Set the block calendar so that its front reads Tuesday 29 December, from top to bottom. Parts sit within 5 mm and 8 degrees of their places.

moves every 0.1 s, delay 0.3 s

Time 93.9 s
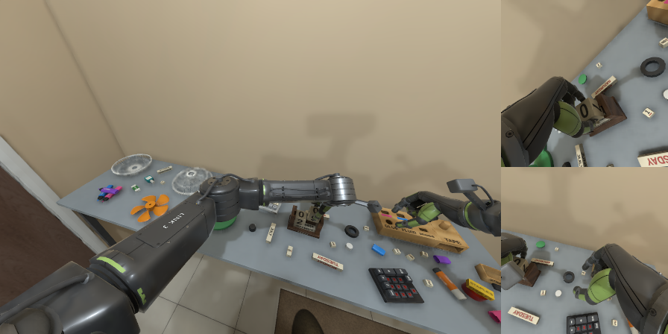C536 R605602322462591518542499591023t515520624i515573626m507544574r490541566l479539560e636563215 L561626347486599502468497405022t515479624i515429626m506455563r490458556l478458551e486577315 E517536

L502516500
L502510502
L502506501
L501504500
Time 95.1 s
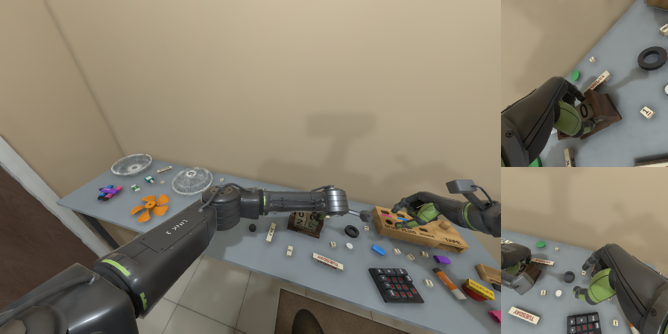C536 R604603322462591518542499591023t515520624i515573626m507544574r490541566l479539560e636563215 L561636347486599502468497405022t515479624i515429626m506455563r490458556l478458551e486583313 E517536

R469537478 L502499499m500501506r501503503l501502505
R467539477 L502490499t500503500i500495500m500500507r500501506l500501504
R469538479500500500500 L502478499m500500506r500501504l501502504
R473535484 L501467500t500499500m500500506r500500503l500501504e487480511
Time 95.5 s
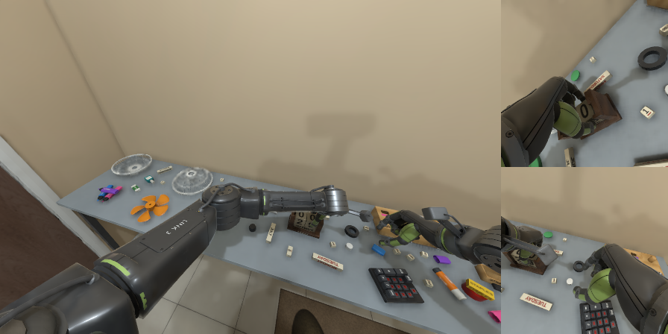C536 R593615314462591518542499591023t515520624i515573626m507544574r490541566l479539560e636566212 L561636348486599502468497405029t515484624i515425626m506456563r490458556l478458551e486583314 E517536

R478533489 L500460500499498498500t500494500i500505500r500500505l501501505e486478512
R484529496 L495462502495490491500
R490524501 L488471503491481484500i500505500
R496515502 L484481504490476481500t500496500i500506500
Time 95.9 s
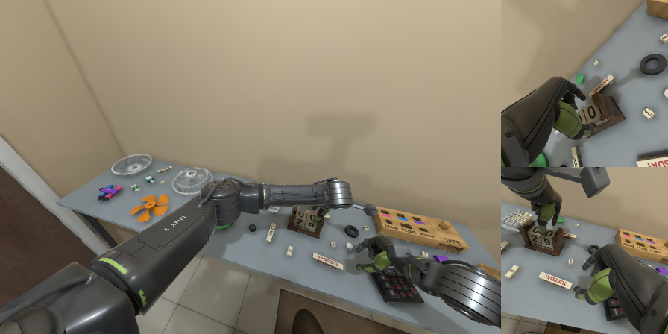C536 R579631306462591518542500591023t515520624i515573626m507544574r490541566l479539560e636572214 L561627348486599502468497405034t515487624i515420626m506456571r490460562l478461556e486578315 E517536

L483488503489475480500t500496500
R501501499 L484491502489475479500t500501500i500502500
L484492502489475480500t500495499i500506499r500500499l500500499
L484492502489475480500t500498500i500500499r500501500
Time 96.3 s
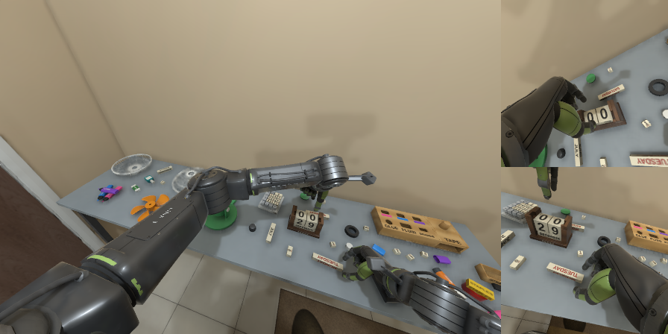C536 R573640305461590518542500591023t515520624i515573626m507544574r490541566l479539560e634578218 L557614348508599490490491401025t515481624i515426626m506456574r490460566l479461560e478575319 E517536

L484493501490475479500t500498500r500500501e461519500
L484494501490476480500i500498500r500500501
L484493501489476480500l500500501
L485494500489475479500
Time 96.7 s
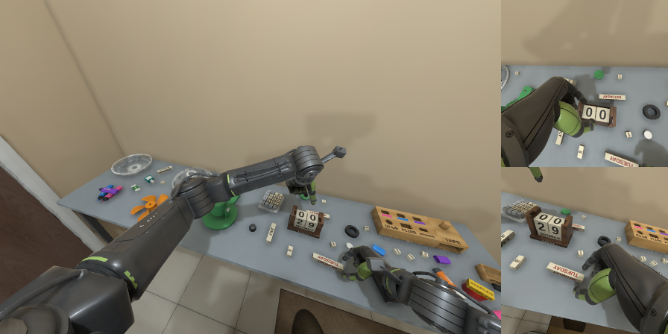C536 R573640305461590518542500591023t515520624i515573626m507544574r490541566l479539560e635578218 L551609349543589484522473406019t515477624i515431625m507456574r490460566l479461559e466583320 E517536

L486494499489476480500
L487494499490478481500
L489495499492480483500
L492497499493484487500e478514492
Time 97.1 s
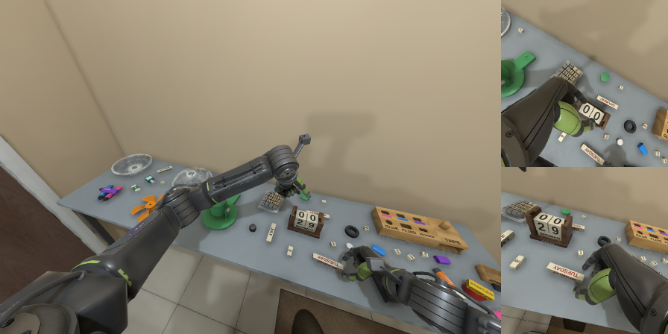C536 R573640305461590518542500591023t515520624i515573626m507544574r490541566l479539560e635578218 L545605350573568493541449425020t515478624i515429625m507456574r490460567l478461560e455592318 E517536

L494497499494488490500
L498499499497493494500
L500500499
hold
